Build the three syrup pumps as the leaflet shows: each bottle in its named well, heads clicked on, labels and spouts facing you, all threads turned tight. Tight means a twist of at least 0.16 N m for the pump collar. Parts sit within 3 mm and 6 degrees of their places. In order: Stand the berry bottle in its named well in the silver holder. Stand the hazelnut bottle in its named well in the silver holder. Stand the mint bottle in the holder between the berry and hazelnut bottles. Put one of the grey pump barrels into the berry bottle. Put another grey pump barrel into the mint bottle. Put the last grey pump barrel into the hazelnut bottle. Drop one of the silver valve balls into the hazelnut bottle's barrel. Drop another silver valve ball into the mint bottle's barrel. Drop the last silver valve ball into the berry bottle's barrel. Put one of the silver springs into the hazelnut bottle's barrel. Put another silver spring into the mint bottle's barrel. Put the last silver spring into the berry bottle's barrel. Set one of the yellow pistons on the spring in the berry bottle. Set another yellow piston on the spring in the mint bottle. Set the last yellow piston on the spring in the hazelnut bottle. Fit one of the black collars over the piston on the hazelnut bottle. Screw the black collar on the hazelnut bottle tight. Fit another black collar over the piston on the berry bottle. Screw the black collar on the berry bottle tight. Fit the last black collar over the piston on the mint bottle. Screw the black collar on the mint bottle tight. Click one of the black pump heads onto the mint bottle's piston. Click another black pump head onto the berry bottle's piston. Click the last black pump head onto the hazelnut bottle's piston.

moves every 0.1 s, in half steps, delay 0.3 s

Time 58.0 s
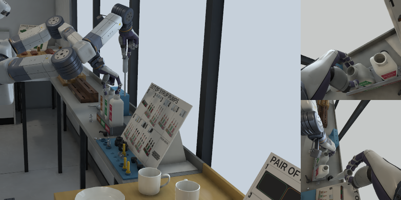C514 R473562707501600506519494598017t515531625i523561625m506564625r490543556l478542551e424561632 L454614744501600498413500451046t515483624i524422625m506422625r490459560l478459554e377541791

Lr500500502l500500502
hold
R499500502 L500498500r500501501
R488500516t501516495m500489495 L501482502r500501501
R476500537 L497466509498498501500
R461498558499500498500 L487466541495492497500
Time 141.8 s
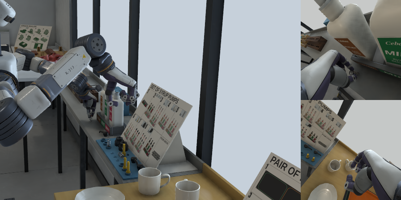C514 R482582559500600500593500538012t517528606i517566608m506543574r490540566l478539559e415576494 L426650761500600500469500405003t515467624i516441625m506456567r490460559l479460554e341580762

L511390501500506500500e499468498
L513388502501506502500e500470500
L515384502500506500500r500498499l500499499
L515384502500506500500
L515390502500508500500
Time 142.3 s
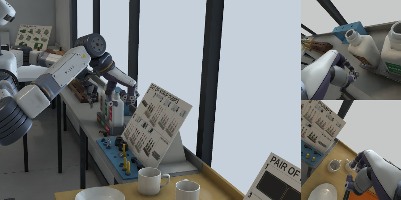C514 R482582559500600500593500538012t517528606i517566608m506543574r490540566l478539559e415575494 L428629762500600500467500406003t515467624i516441625m506455563r490458557l478459552e339575762

L530406503501518502500
L550428506500528500500
L567460507500538500500
L569484508502540499500e534490496
L557498508502532499500e526492496
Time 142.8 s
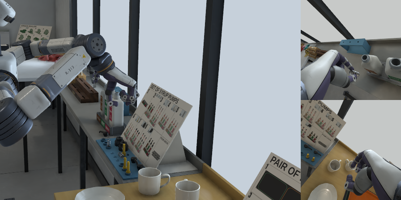C514 R482582559500600500593500538012t517528606i517566608m506543574r490540566l478539559e415575494 L432602762500600500459500409003t515467624i516441625m506455563r490457556l478458551e342568761

L539500505501520498500
L520502502499510498500
hold
hold
hold
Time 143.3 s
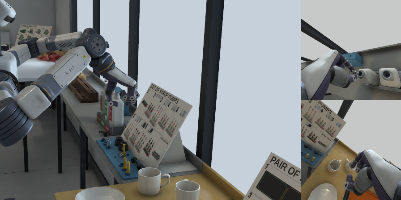C514 R482582559500600500593500538012t517528606i517566608m506543574r490540566l478539559e415575494 L446596764500600501436500423003t515467624i516441625m506455563r490457556l478458551e350565760

L501506502496500501500
L501512502493500504500
L501514502
L499514502496500501500
L499514502
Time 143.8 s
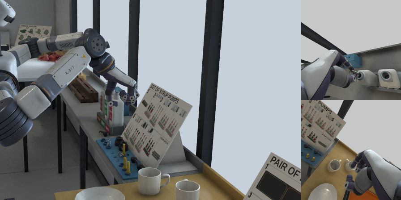C514 R482582559500600500593500538012t517528606i517566608m506543574r490540566l478539559e415575494 L447597764500600499435499424003t515467624i516441625m506455563r490457556l478458551e350566760

L498512501
hold
hold
hold
L500512500
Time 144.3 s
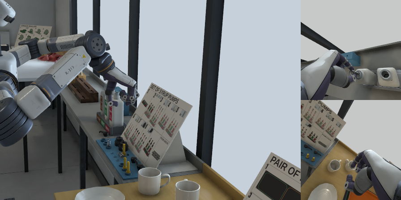C514 R482582559500600500593500538012t517528606i517566608m506543574r490540566l478539559e415576494 L447600764499600496435496424003t515467624i516441625m506455563r490457556l478458551e350567760

L500522500
L500528500
L500524500
L500516500
L500506500
hold
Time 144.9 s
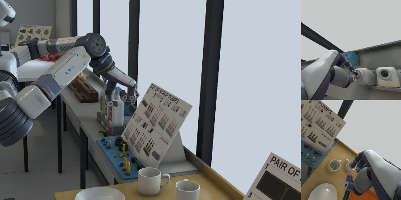C514 R482582559500600500593500538012t517528606i517566608m506543574r490540566l478539559e415576494 L447604764499600496435497424003t515467624i516441625m506455563r490457556l478458551e350568761

hold
Lt501494498i501506498
Lt500499500i500501500
Lt500502500i500498500
Lt500504500i499496500
Lt500507500i499492500m500500502r500501502l500501501
Li499493500m500499504r500504504l501503503
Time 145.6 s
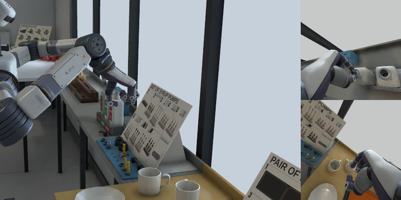C514 R482582559500600500593500538012t517528606i517566608m506543574r490540566l478539559e415576494 L447606764499600496435496424005t515468624i516441626m506455563r490457556l478458551e349569761

Lt500502500i500496500m500501506r500501505l501503504
Lm500501504r500501503l501501505
Li500501500m500502505r500499504l500500503
Lm500500505r500500504l500500502
Lm500501504l500500502
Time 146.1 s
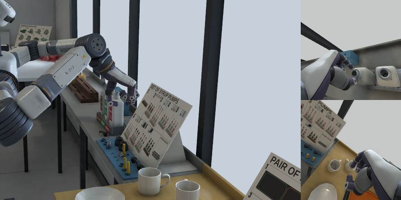C514 R482582559500600500593500538012t517528606i517566608m506543574r490540566l478539559e415576494 L447606764499600496435496424016t515474624i515432626m506455567r490459559l479461554e349569761

Lm500500502r500500502
Lm500500501r500500502l500500502
L500498500r500501501
L501484496r500501501l501500501
L502470487500502500500t500501500i500499500
L508472456500508500500
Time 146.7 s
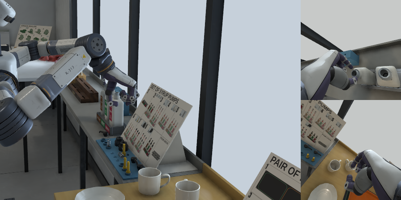C514 R482582559500600500593500538012t517528606i517566608m506543574r490540566l478539559e415576494 L447606764499600496435496424014t515474624i515433626m507457574r490459565l478461558e349569761

R500500500 L510486422501514502500e520488496
L515498397502520499500e525486494
L514500389502520499500
L516502387500522500500
L515500385500522500500
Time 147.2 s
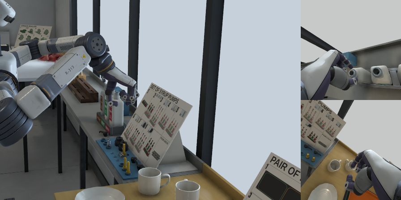C514 R482582559500600500593500538012t517528606i517566608m506543574r490540566l478539559e415575494 L448601759499600496432497427015t515474624i515432626m507457574r490460566l479461559e352567760

L516500387500522500500e548486485
L517500384500522500500e555482481
L517500384500522500500
L515502383500524500500
L515502385501524498500
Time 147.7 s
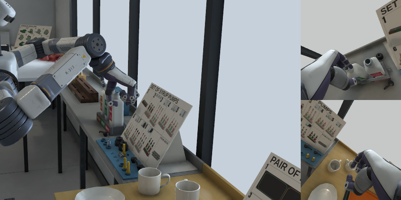C514 R482582560500600500593500538012t517528606i517566608m506543574r490540566l478539559e415575494 L452601729499600498419498441015t515475624i515432626m507457574r490460566l479461559e361564758

L516506387501522498500e565488468
L515520391499522498500e565496466
L513540398500520500500e564504464
L512562409500518500500
L511580419500514500500
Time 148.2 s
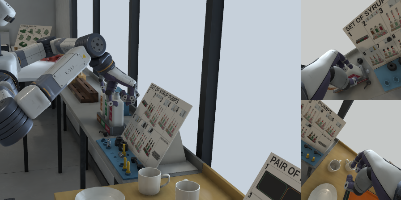C514 R482582559500600500593500538012t517528606i517566608m506543574r490540566l478539559e415575494 L455601703499600500410499456015t515475624i515432626m507457574r490460566l479461559e377561751

L510590428499512498500
L509590433499512498500
L508586437499512498500e543540468
L508576443500510500500
L506556456500508500500
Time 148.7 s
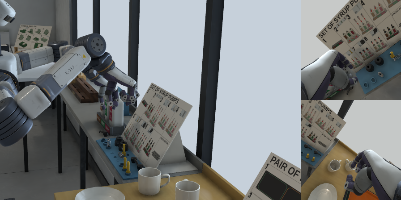C514 R482582559500600500593500538012t517528606i517566608m506543574r490540566l478539559e415575494 L459617678500600500404500471015t515475624i515432626m507457574r490460566l479461559e392567743

L504536472
L502518487
hold
hold
hold
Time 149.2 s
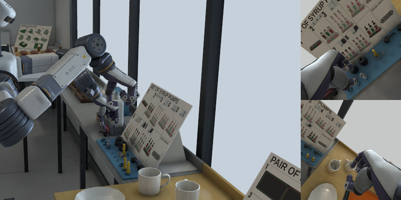C514 R482582559500600500593500538012t517528606i517566608m506543574r490540566l478539559e416576494 L461633666500600501402500479015t515475624i515432626m507457574r490460566l479461559e401575736

L498512501
L499524502
L499538502498502501500
L499544502
L498546501e500520500
L500540500499500498500
